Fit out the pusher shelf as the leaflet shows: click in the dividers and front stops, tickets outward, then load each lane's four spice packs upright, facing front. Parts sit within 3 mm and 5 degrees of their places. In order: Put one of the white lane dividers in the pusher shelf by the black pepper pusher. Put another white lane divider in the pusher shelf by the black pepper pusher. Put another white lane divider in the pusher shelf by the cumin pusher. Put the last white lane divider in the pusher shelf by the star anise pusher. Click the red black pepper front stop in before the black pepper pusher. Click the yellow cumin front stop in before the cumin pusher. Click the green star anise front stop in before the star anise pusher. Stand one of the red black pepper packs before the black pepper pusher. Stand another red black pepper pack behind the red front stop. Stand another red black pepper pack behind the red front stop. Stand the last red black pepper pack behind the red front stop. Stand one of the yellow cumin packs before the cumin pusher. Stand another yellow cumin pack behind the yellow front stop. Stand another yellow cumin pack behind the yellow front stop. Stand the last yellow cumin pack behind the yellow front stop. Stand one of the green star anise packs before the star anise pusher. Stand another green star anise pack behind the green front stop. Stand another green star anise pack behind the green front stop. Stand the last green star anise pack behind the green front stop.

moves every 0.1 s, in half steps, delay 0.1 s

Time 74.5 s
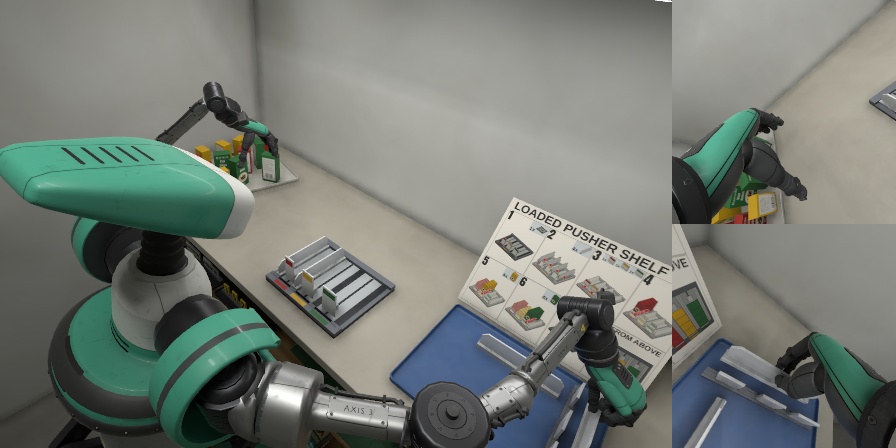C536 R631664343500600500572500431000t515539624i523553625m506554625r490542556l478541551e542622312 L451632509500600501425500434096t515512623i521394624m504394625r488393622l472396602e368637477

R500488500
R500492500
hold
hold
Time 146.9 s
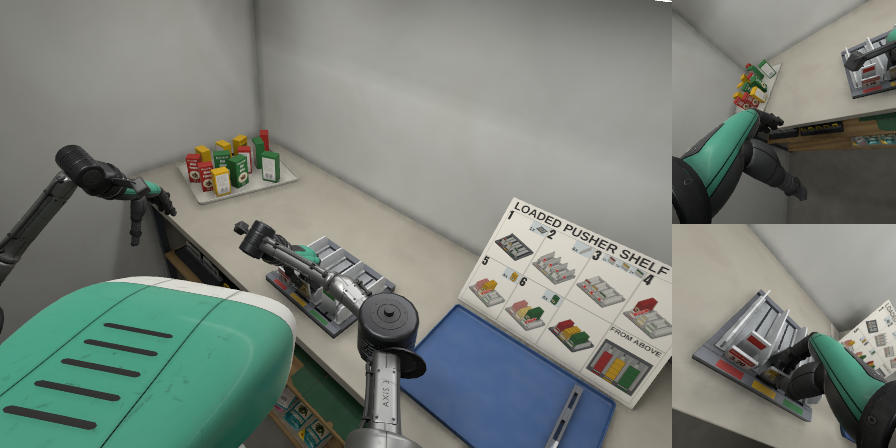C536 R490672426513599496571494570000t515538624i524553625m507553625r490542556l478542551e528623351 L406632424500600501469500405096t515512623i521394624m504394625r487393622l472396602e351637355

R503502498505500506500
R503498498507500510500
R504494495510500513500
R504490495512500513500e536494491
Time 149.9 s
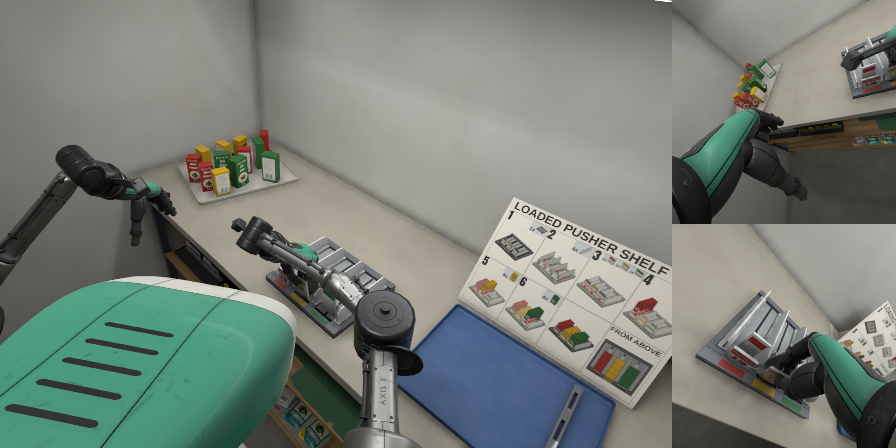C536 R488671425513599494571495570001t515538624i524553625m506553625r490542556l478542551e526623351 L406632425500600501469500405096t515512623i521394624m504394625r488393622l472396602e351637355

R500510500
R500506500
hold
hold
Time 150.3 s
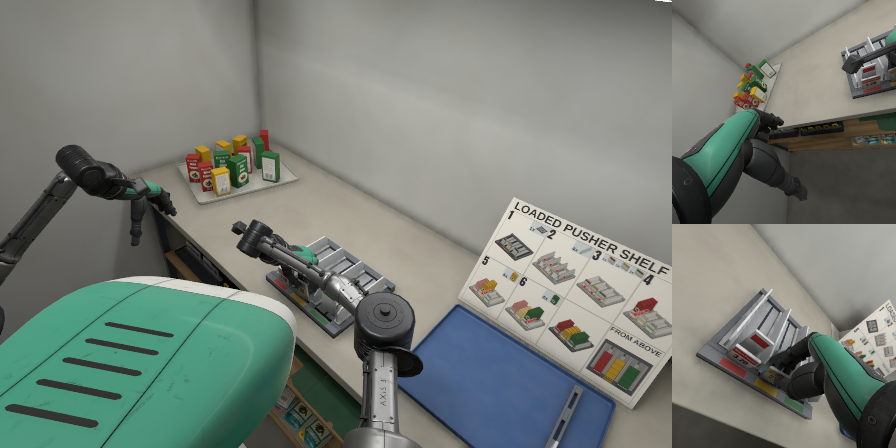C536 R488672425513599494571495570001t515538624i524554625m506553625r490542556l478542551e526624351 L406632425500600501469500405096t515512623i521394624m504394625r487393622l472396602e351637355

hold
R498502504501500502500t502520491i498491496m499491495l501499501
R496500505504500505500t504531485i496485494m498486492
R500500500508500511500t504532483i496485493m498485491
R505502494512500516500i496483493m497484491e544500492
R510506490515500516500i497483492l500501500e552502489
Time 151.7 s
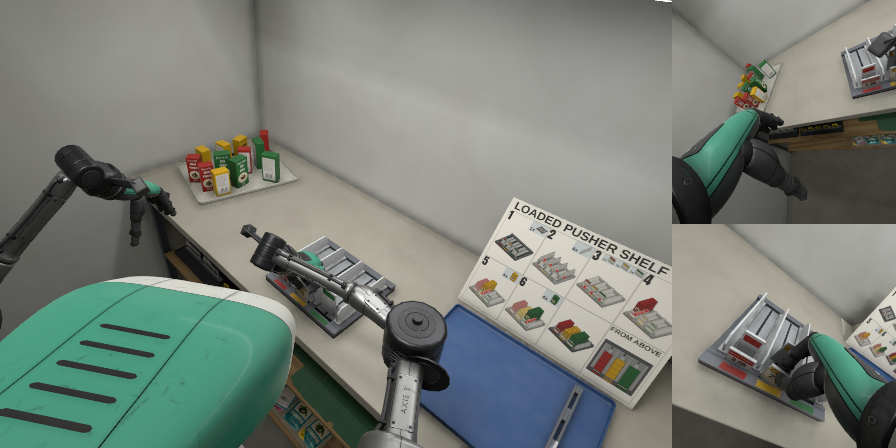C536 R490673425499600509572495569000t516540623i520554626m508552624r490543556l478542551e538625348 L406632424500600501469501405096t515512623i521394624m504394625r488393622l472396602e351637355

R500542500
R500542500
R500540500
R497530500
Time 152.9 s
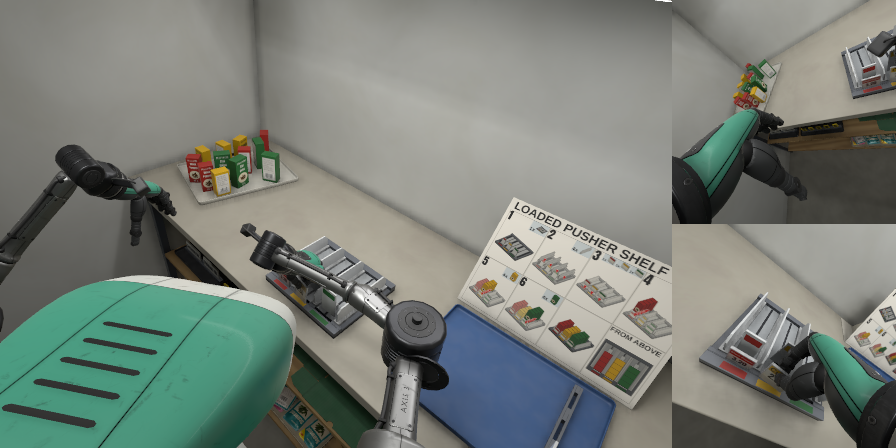C536 R489673424499600508572496569000t516540623i520555626m508553625r490543556l478542551e538625349 L406632425500600501469500405096t515512623i521394624m504394625r487393622l472396602e351637355

R503488500t502527487i499482492m497487492r500501499
R500478500t502523490i500485493m497489494
R495480496495500496500t501519492i502487494m497491495
R487488492491500492500t501517493i503489495m498493496
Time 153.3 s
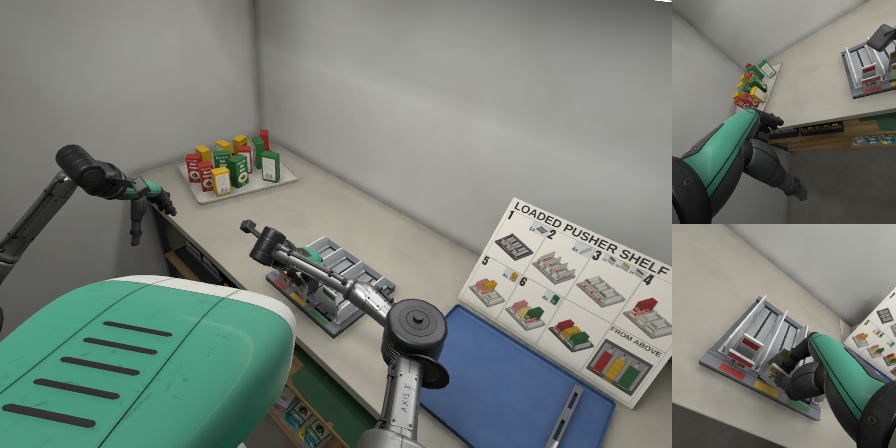C536 R489670424499600507572496569000t516540623i520555626m506552624r490543556l478542551e538624349 L406632425500600501469500405096t515512623i521394624m504394625r488393622l472396602e351637355

R481494492490500490500t501516494i500489496
R481496492490500490500t500515495i498491497m501493497
R484496492490500490500t500514495m500494497
R487496492491500492500t500514495i498492497m500494497
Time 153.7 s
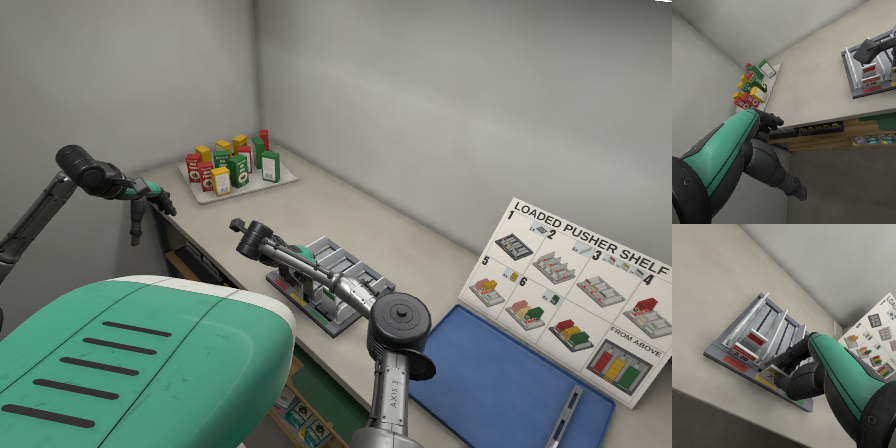C536 R486668422507600500572495569000t516539624i524554626m506553625r490543556l478542551e532622350 L406632425500600501469500405096t515512623i521394624m504394625r487393622l472396602e351637355

R488496494492500493500t500513495
R491498494494500495500m500494497
R495498496
R496498498499500498500
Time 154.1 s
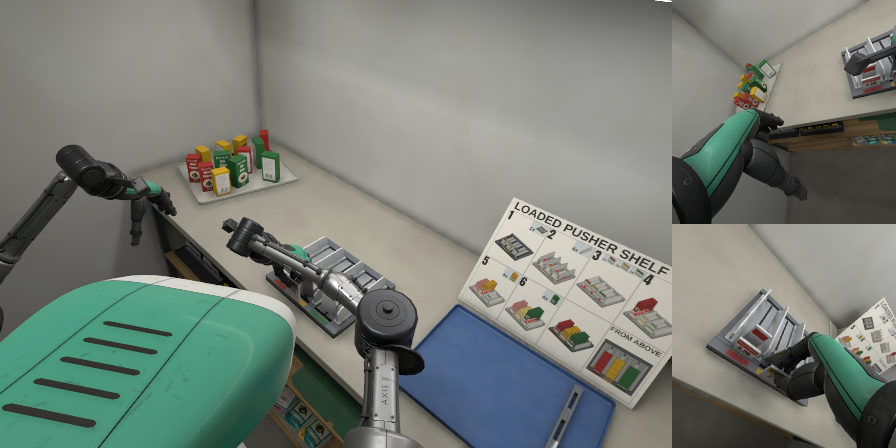C536 R484668421511599494572496569000t516539624i524554626m506554625r490543556l478542551e527622351 L406632425500600501469500405096t515512623i521394624m504394625r488393622l472396602e351637355

hold
Rt501512496
hold
hold
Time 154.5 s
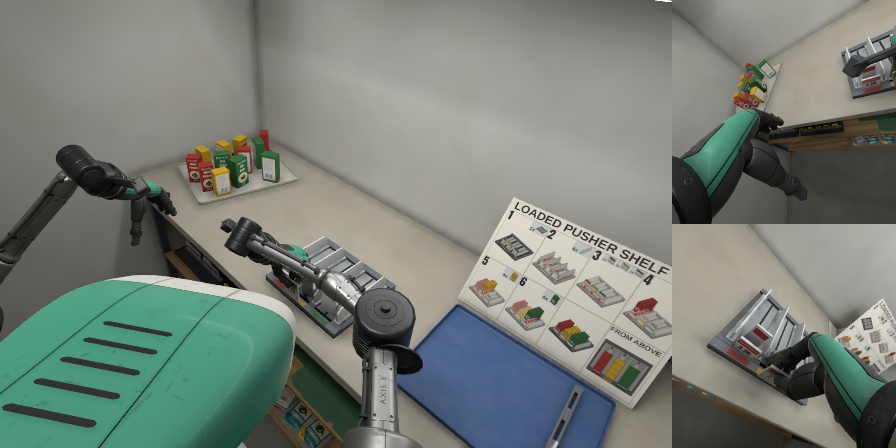C536 R484668421512599494572496569000t516538624i524554626m507554625r490543556l478542551e526621351 L406632425500600501469500405096t515512623i521394624m504394625r487393622l472396602e351637355

hold
R510504507501496492500e494490502
R520508517501492484500
R522510519
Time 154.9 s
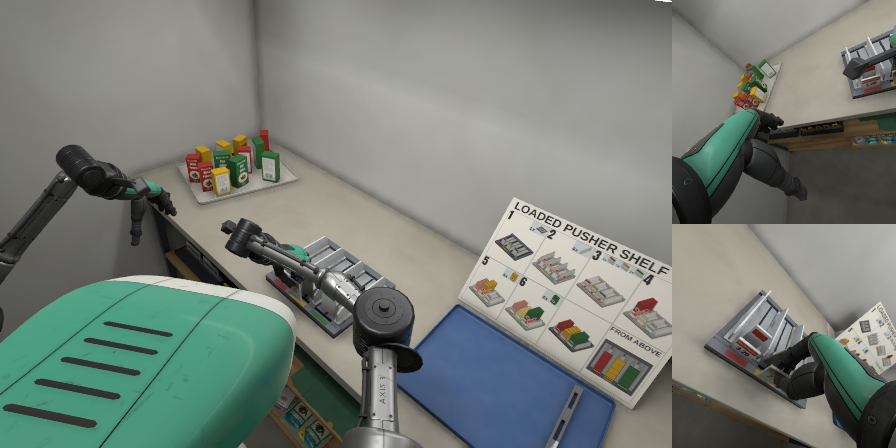C536 R485668422516599495570492571000t516538624i524553626m507554625r490543556l478542551e525621351 L406632425500600501469500405096t515512623i521394624m504394625r487393622l472396602e351637355

R518506517
R514506512502500499500
R508508507
R504510502
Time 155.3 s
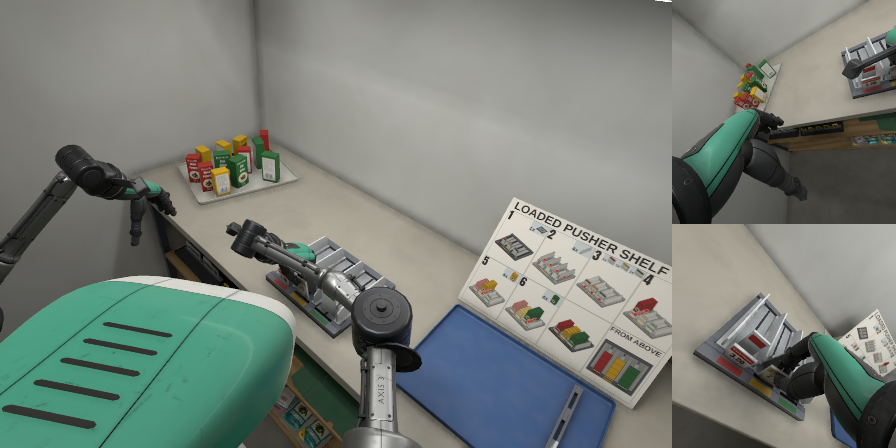C536 R488669425520598496569490572000t516538624i524553626m507553625r490543556l478542551e525621351 L406632425500600501469500405096t515512623i521394624m504394625r488393622l472396602e351637355

R501512502t501513495m499496497
R501514502
R502514499
R502510499
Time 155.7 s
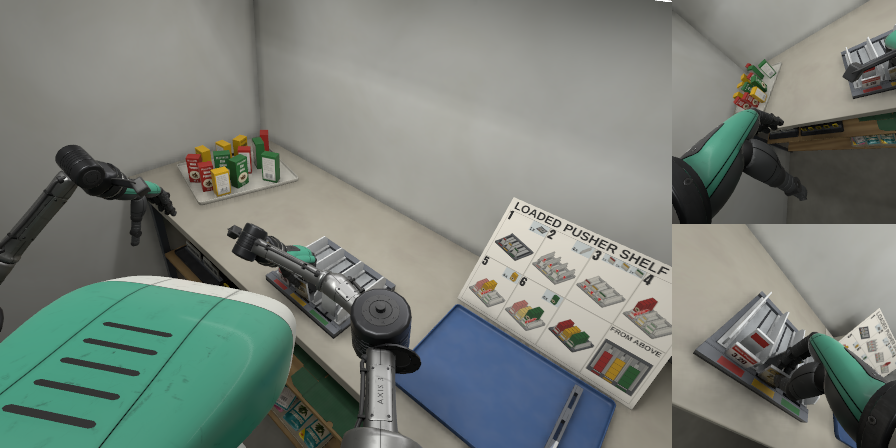C536 R489672425520598496569489572000t517538624i524554626m506554625r490543556l478542551e525622351 L406632425500600501469500405096t515512623i521394624m504394625r487393622l472396602e351637355

hold
R501502502
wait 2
R498500504500500503500t502517493i497491496m500493497
R496498505502500503500t504527487i496485493m499488494r500499501l500499501
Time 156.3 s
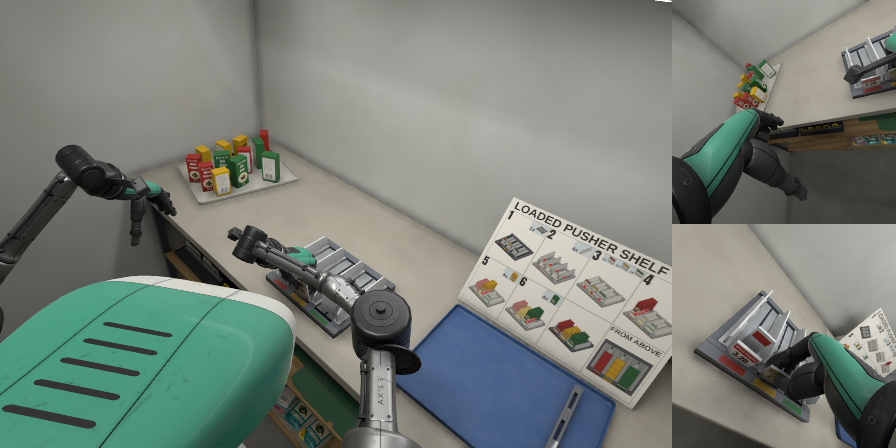C536 R489673425520598496569489572000t516538624i524554626m506554625r490543556l478542551e525622351 L406632425500600501469500405096t515512623i521394624m504394625r487393622l472396602e351637355

R500500500507500510500t505534482i496482491m499485492l500499500
R506502495514500515500
R511506492516500518500r499501499
R513508490515500516500i499482492m501485491
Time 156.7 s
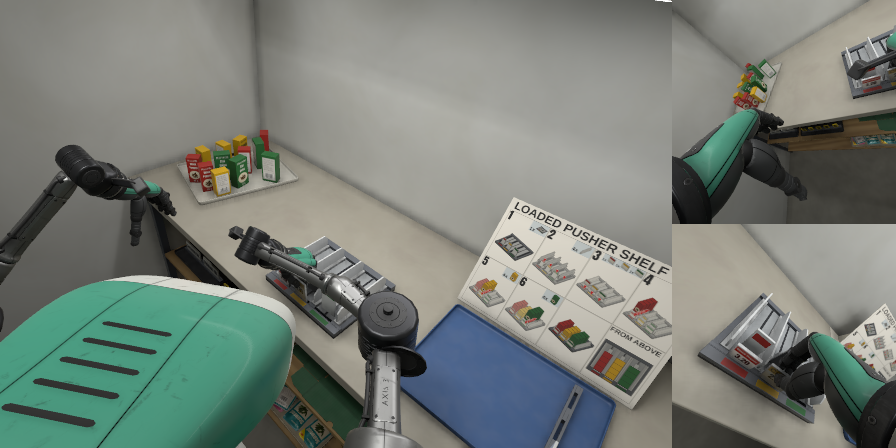C536 R488673425514599502569489571000t516540623i520554626m504552624r490542557l478541551e529623351 L406632425500600500469500405096t515512623i521394624m504394625r487393622l472396602e351637355

R510512493508500511500
R505516496
R502518499t504531483i498479491l500501500
R502522499
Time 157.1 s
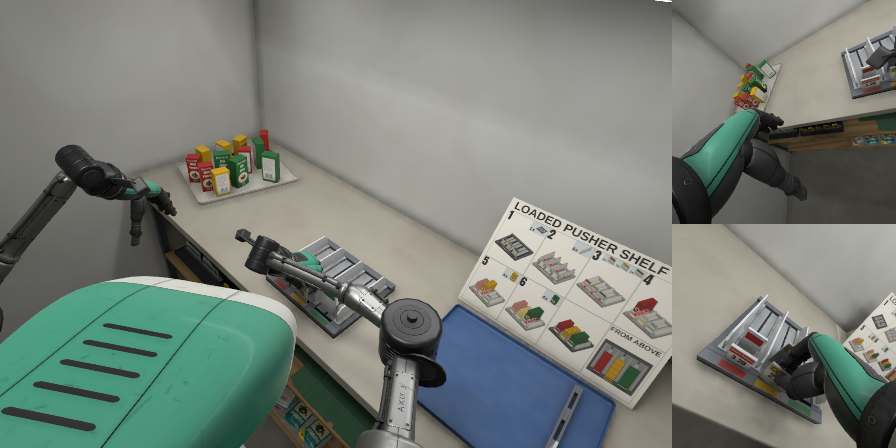C536 R490673424506599510570489571000t517541623i522555626m504552624r489543556l478541551e537624349 L406632424500600501469501405096t515512623i521394624m504394625r488393622l472396602e351637355

R503528500
R503534500t502529485i498479491l501500500
R502540499
R500544497
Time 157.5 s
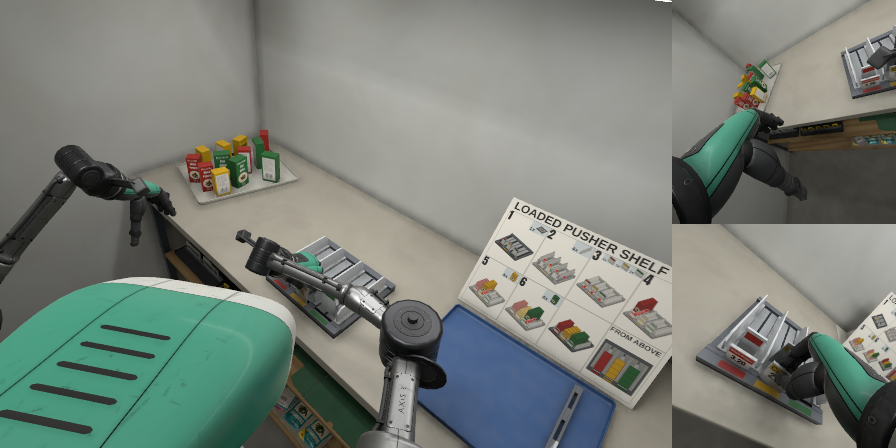C536 R490674424506599511570488570000t517542622i521556626m504553625r489543556l478542551e537625349 L406632424500600501469501405096t515512623i521394624m504394625r488393622l472396602e351637355

hold
hold
R502530499e498502501
R502518499
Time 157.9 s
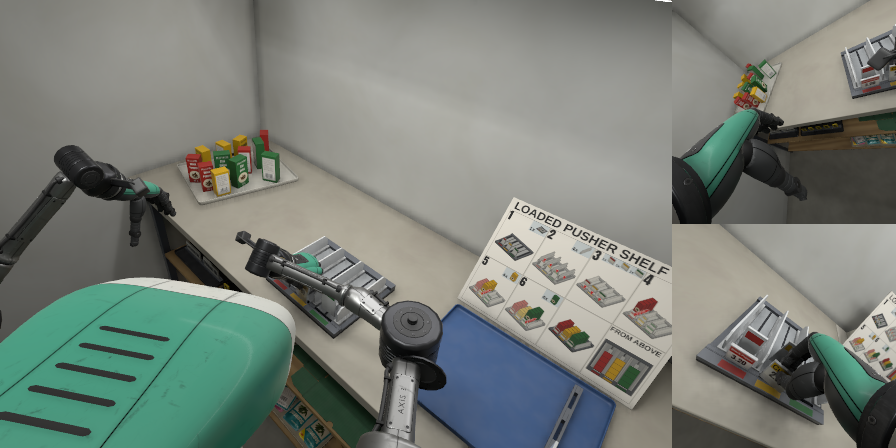C536 R490674424506599511570488570000t517544621i519557627m504554625r489543556l478542551e537625349 L406632424500600501469501405096t515512623i521394624m504394625r487393622l472396602e351637355

R502508499
R502498499
R502496499
hold
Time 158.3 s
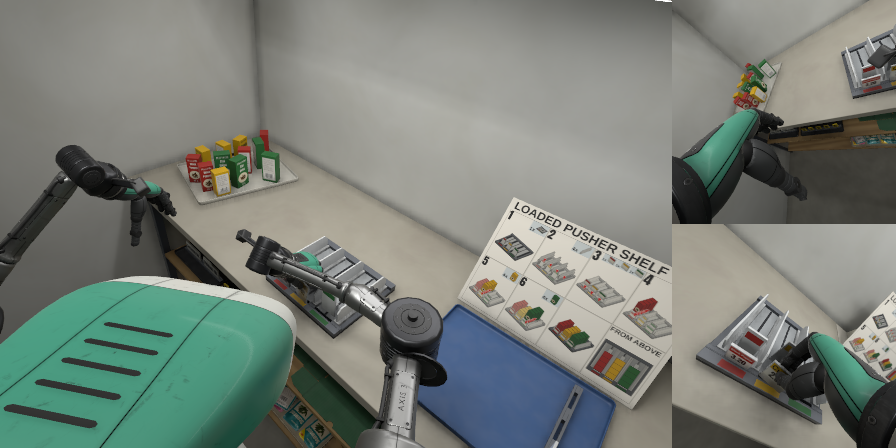C536 R490674424506599509570490571000t517543622i519557627m504554625r489543556l478542551e537624349 L406632425500600500469500405096t515512623i521394624m504394625r488393622l472396602e351637355

Rm501486492
hold
hold
hold
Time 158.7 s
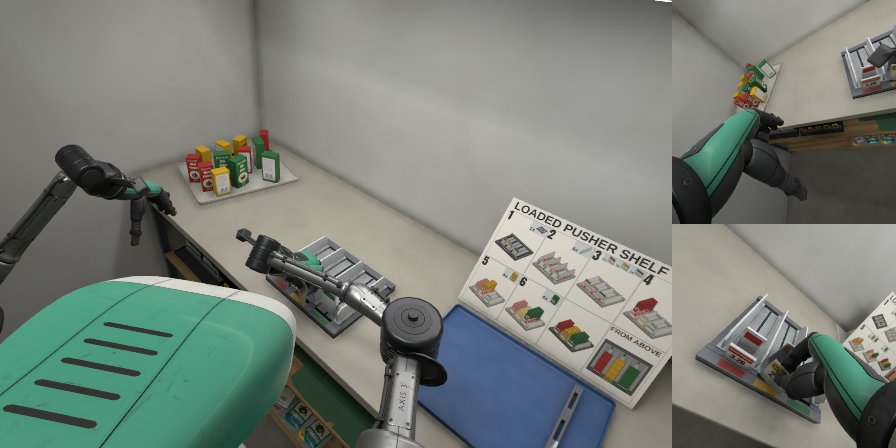C536 R490673424506599509570490571000t518543622i519557627m505552625r489543556l478542551e537623349 L406632425500600501469500405096t515512623i521394624m504394625r488393622l472396602e351637355

R500490500t500522490i501481492m500489494
R497480500499500498500t499518492i502483493m500491495
R493480498496500495500t498516494i502485494m499492496
R487486492492500493500t497514494i500487495m498493496
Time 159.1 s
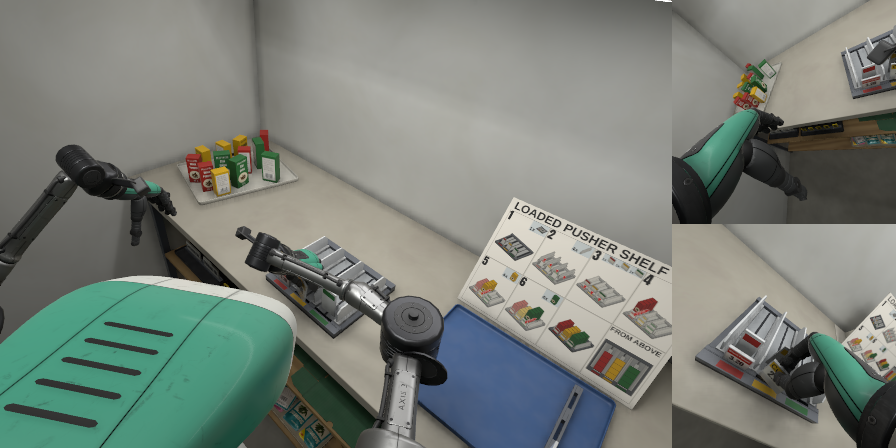C536 R490671424506599509570489571000t519542623i521556627m508553625r489543556l478542551e536623349 L406632425500600501469500405096t515512623i521394624m504394625r487393622l472396602e351637355

R484492492490500490500t497514495i498489496m498493496
R482496493489500488500t498514495i498491497
R484496492490500490500t498513496m499494497
R486496491491500492500t499513495
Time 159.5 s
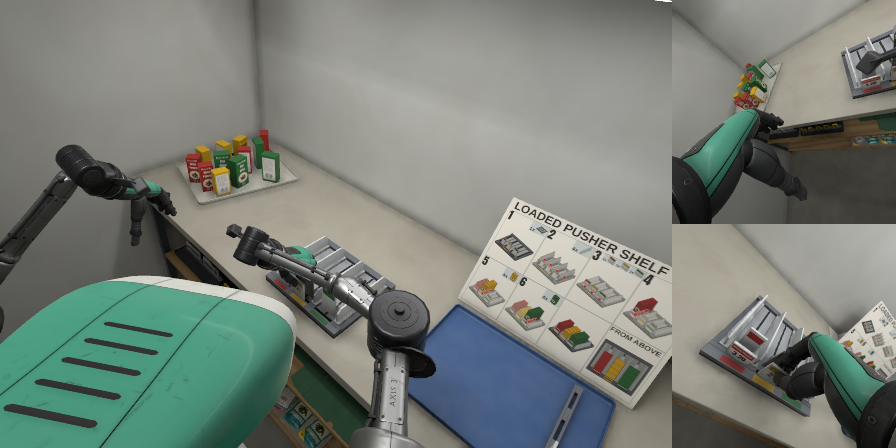C536 R487669422513599502569489571000t518540623i524555626m506554625r489543556l478542551e530621350 L406632425500600501469500405096t515512623i521394624m504394625r487393622l472396602e351637355

R487496492492500493500i498492497
R491498494494500495500
Rt500512496
R497500500499500498500
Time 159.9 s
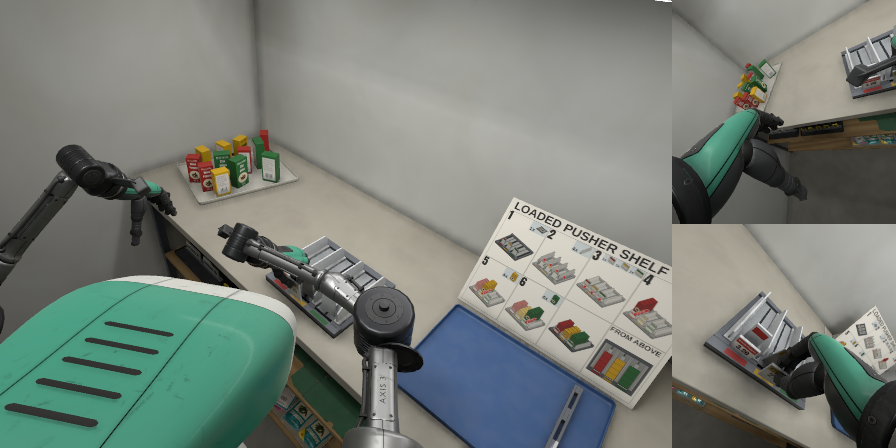C536 R484668420518598496569490572000t518540624i524555626m506554626r489543556l478542551e525620351 L406632425500600501469500405096t515512623i521394624m504394625r487393622l472396602e351637355

R499498498499500498500
R499498498
Rt501512496
hold
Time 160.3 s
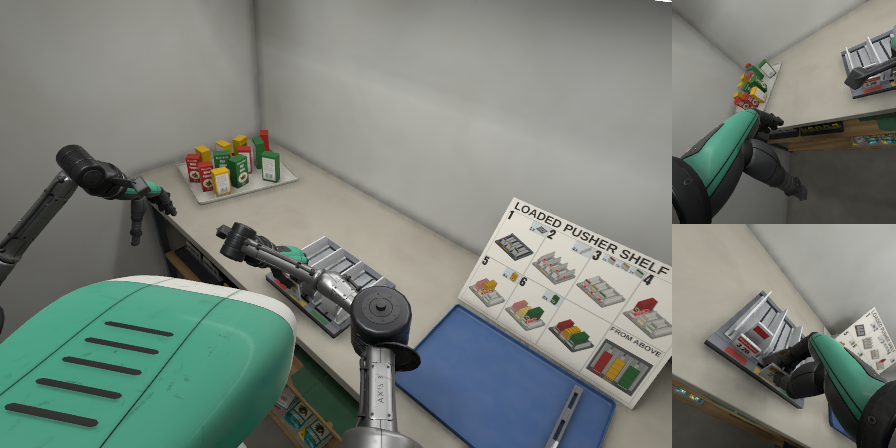C536 R484668420519598495569490572000t518540624i524555626m506554626r489543556l478542551e524620351 L406632425500600500469500405096t515512623i521394624m504394625r488393622l472396602e351637355

hold
R504502502497490502500
R509504506494484505500
R513506510496488505500
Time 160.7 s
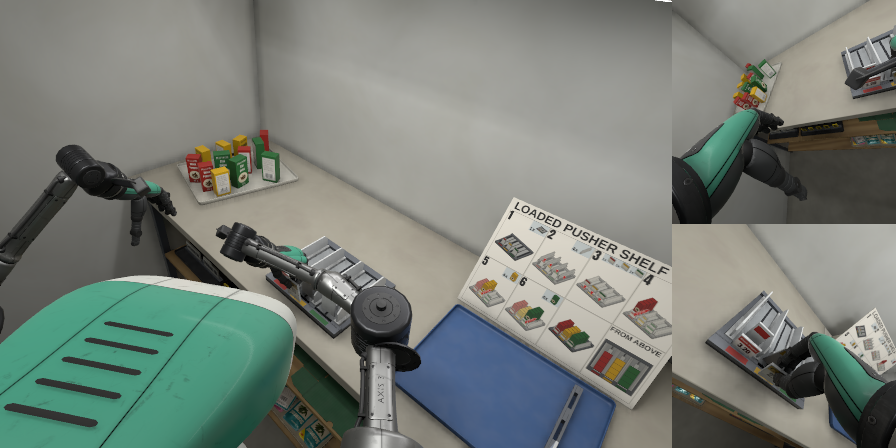C536 R484668420519598495567491574000t518540624i524555626m506554626r489543556l478542551e525620351 L406632425500600500469500405096t515512623i521394624m504394625r488393622l472396602e351637355

R515506514t502512495i498491497m500494497
R516506515
R518506517
R514506512
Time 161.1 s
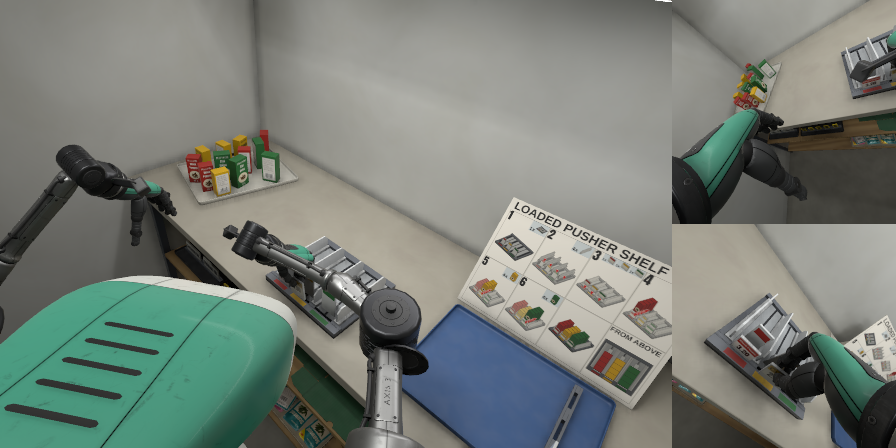C536 R487669423517598494563494578000t519540624i524556627m506554626r489543556l478542551e528621351 L406632425500600501469500405096t515512623i521394624m504394625r488393622l472396602e351637355

R508506507
R504510502e500496500
R501512502
R501512502
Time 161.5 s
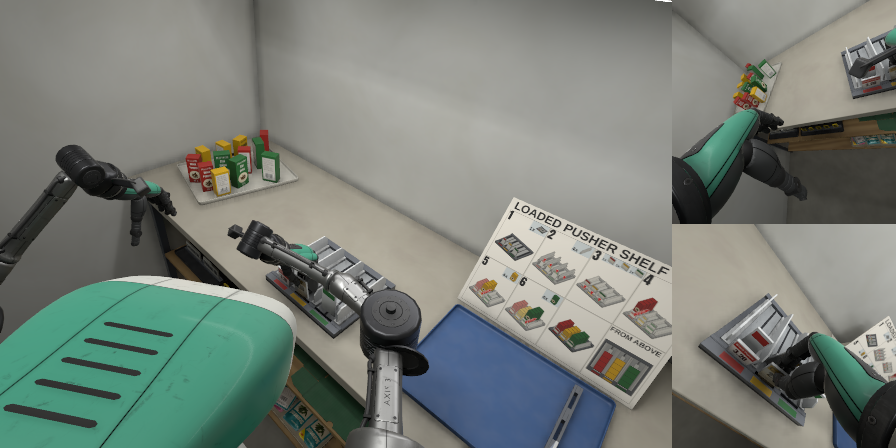C536 R489671425517598494563493577000t519540623i524555627m507554626r489543556l478542551e528621351 L406632425500600501469500405096t515512623i521394624m504394625r487393622l472396602e351637355

R500512500
R502510499
hold
R503506500
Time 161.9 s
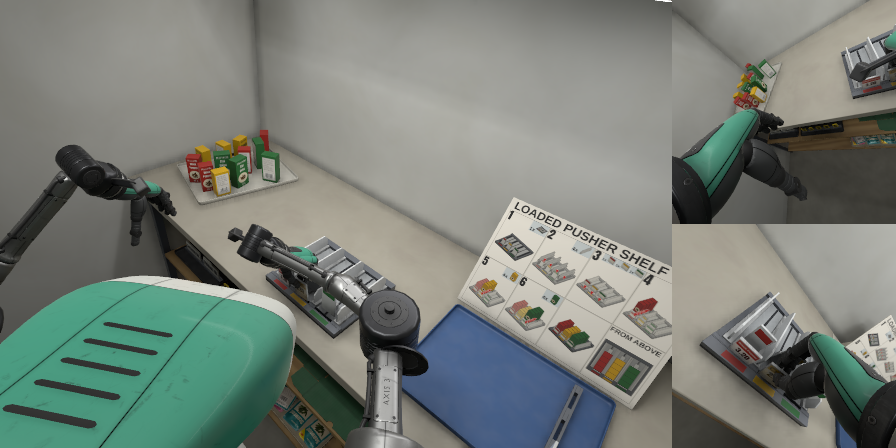C536 R489673425518598495563493577000t519540623i524555627m507554626r489543556l478542551e528622351 L406632425500600501469500405096t515512623i521394624m504394625r487393622l472396602e351637355

hold
hold
hold
R497498502501496502500
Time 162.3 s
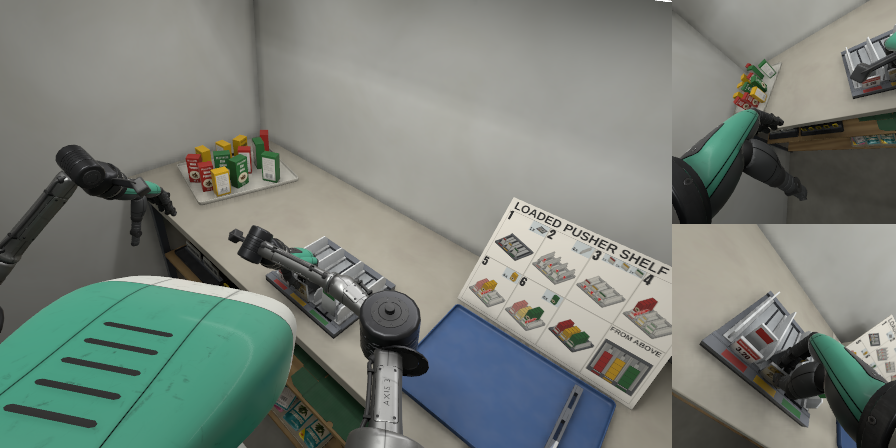C536 R489673425518598494563493577000t519540623i524555627m507554626r489543556l478542551e528622351 L406632425500600500469500405096t515512623i521394624m504394625r487393622l472396602e351637355

R496498505502492503500
R501500502507494510500
R506502495512498516500
R508506491516500518500
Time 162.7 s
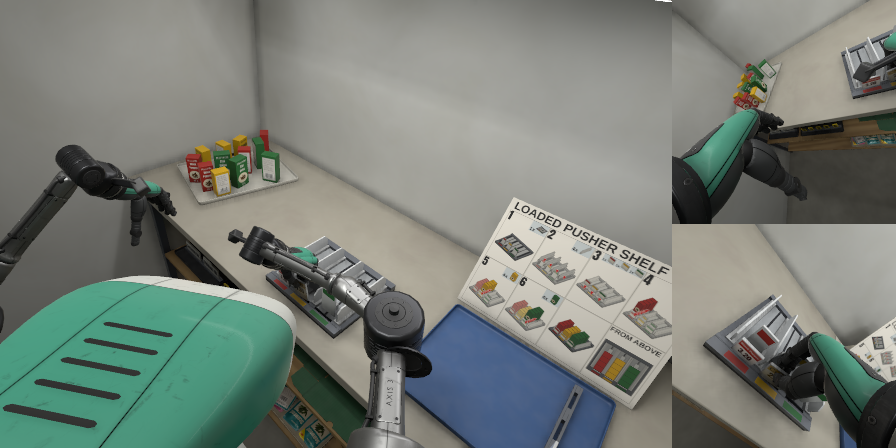C536 R488673425515599498560493580000t519540623i524555627m507553625r489543556l478542551e531622350 L406632425500600501469500405096t515512623i521394624m504394625r487393622l472396602e351637355

R510508493515500516500
R506510495508500511500
R503510498
R502508499
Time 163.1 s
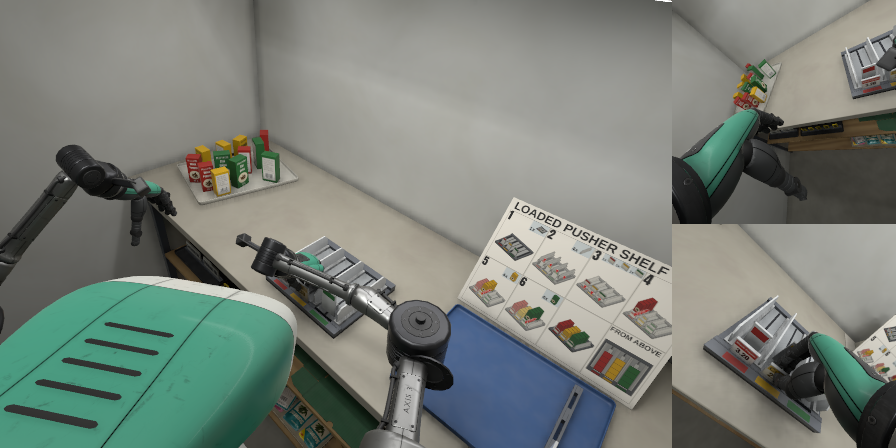C536 R490675424504600508561491579000t519540623i524555627m507553625r489543556l478542551e540624348 L406632425500600501469500405096t515512623i521394624m504394625r488393622l472396602e351637355

Rm499496498
R502504499
hold
hold
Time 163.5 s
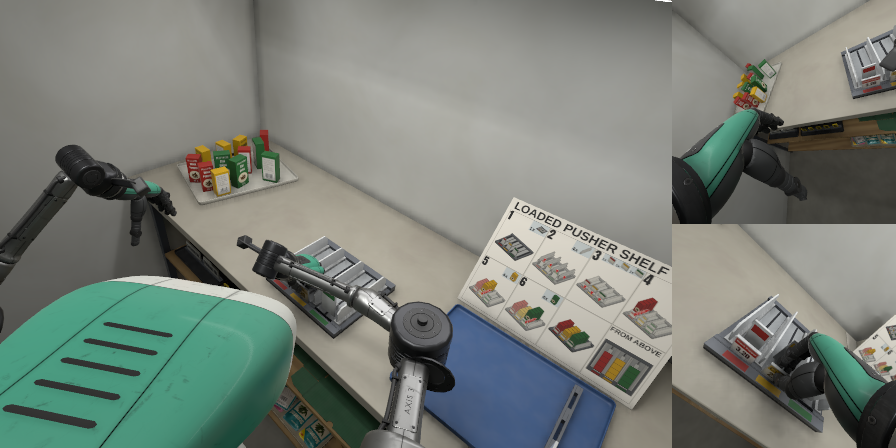C536 R490676424504600508561491579000t519540623i524555627m506554626r489543556l478542551e541625348 L406632425500600501469500405096t515512623i521394624m504394625r487393622l472396602e351637355

hold
R501504502496500498500t502522490i497487494m500491495r500499501
R500508503492500496500t503532483i496481491m499486492
R500512503492500496500t504533482i495480491
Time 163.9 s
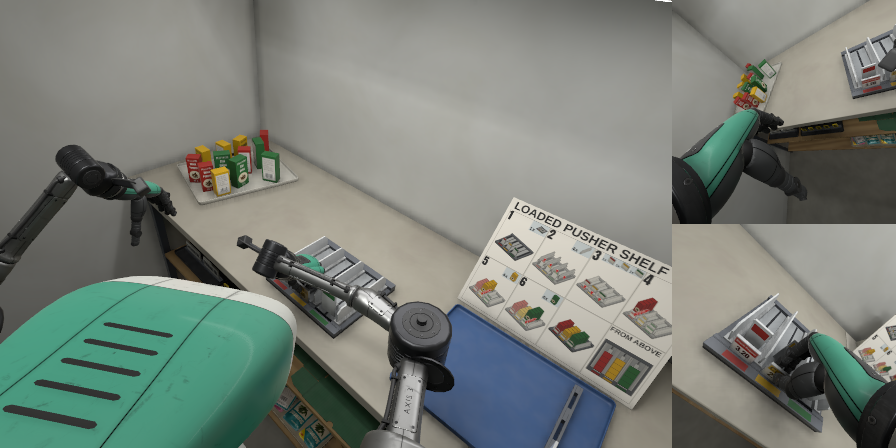C536 R490676424505600506561492579000t519540623i524555626m507553625r490543556l478542551e540625348 L406632425500600501469500405096t515512623i521394624m504394625r488393622l472396602e351637355

R500516503492500496500t504533481i494480491r500501500
R497522502493500498500t503533482i490479490r500501499
R498526501
R500526500t500529485i494480491m498484491
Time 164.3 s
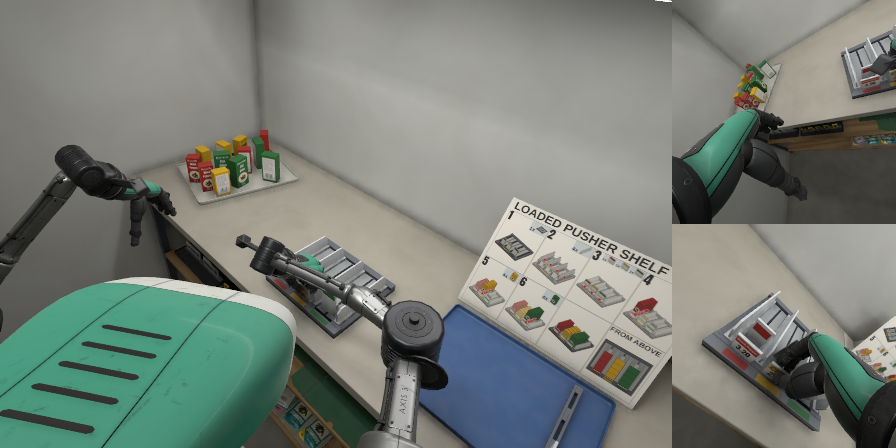C536 R490676424508600503561493579000t520541623i525555626m507553625r490543556l478542551e537625349 L406632424500600501469501405096t515512623i521394624m504394625r487393622l472396602e351637355

hold
hold
R500510500501500504500
R502498499505500506500
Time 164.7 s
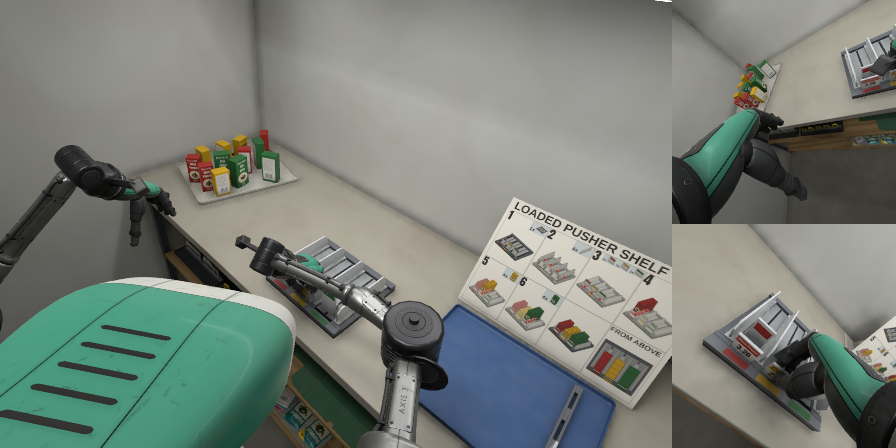C536 R490676424507600504561493579000t518541623i524555626m505553625r490543556l478542551e537625349 L406632424500600501469501405096t515512623i521394624m504394625r487393622l472396602e351637355

R502496499
R500496500501500502500
hold
hold
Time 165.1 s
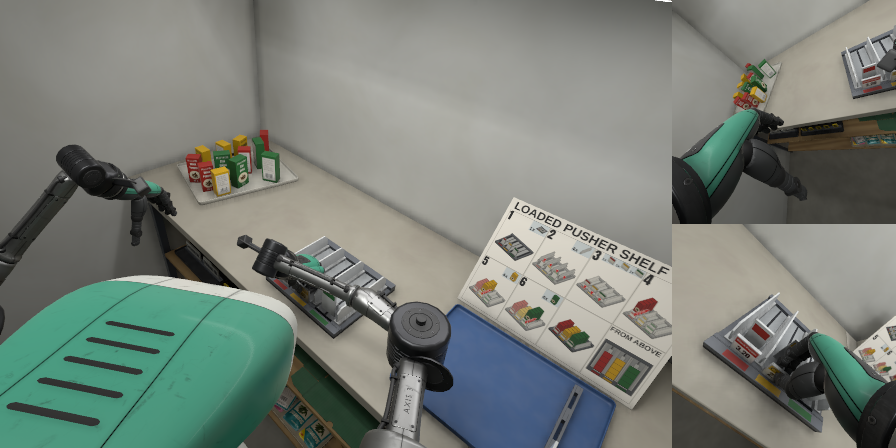C536 R490676424505600506561492579000t518541623i524555626m505553625r490543556l478542551e540625348 L406632425500600500469500405096t515512623i521394624m504394625r487393622l472396602e351637355

R500498500t501523489i497485494m500488493
Rt500508497i499495498m500496498e498492501
Rt500499500i500501500m500501500
Rt499499500
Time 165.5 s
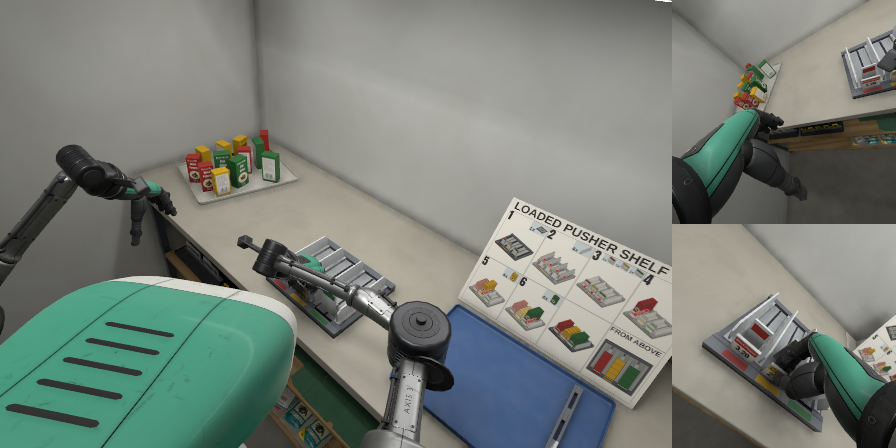C536 R490676424505600506561492579000t519540623i525556626m506553626r490543556l478542551e540625348 L406632425500600501469500405096t515512623i521394624m504394625r488393622l472396602e351637355

Rt500498500i499502500m499502500
Rt500498500i499502500m499502500
Rt499495500i500506499m499507499r500499501l500499501
Rt498495500i500505499m500508499r500500503l500500503
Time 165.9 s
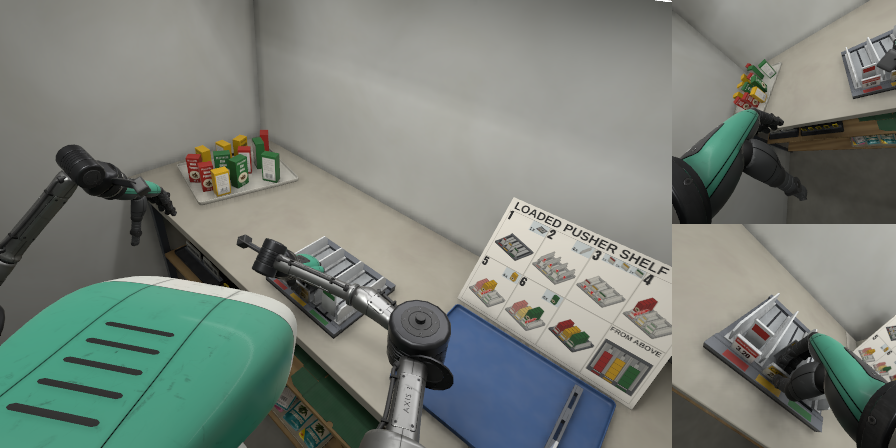C536 R490676424505600506561492579005t518537623i524558626m505555626r490543556l478542551e540624348 L406632425500600501469500405096t515512623i521394624m504394625r488393622l472396602e351637355

Ri500503499m501508499r500499505l500499504
Rt498498501m501506501r500497505l501497504
Ri500499500m501505501r500498505l501498505
Rm502503501r500499504
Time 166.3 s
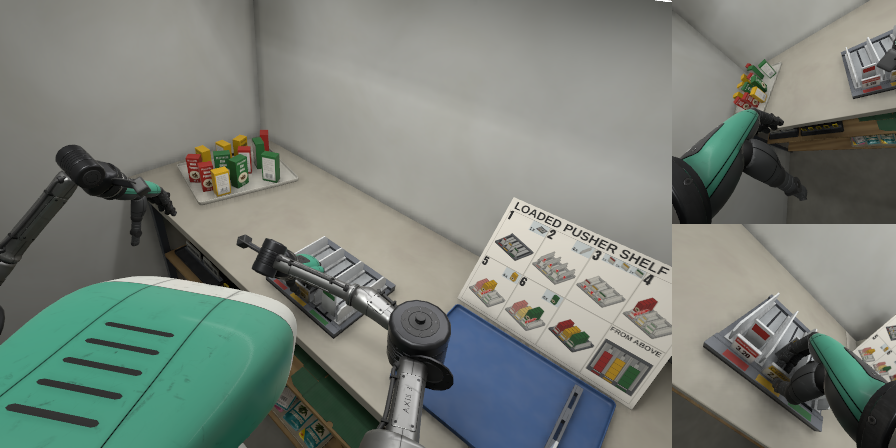C536 R490676424505600506561492579015t516532624i524562625m506562625r490541561l478539556e540624348 L406632425500600501469500405096t515512623i521394624m504394625r487393622l472396602e351637355

Rt499500500
R501496502497506502500r500500502l500500502
R501492502494512505500m500501500r500500502
R501490502492512506500
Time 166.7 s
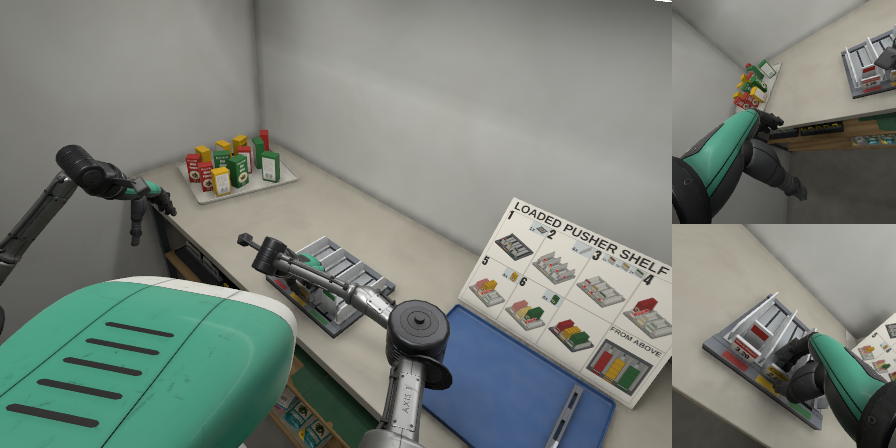C536 R490675424504600505563494577015t515532624i524561625m507563625r490541565l478539559e539624348 L406632425500600501469500405096t515512623i521394624m504394625r487393622l472396602e351637355

R502492499494510505500m500500501
Rm500500501
R502498499498502501500
Rm499500500
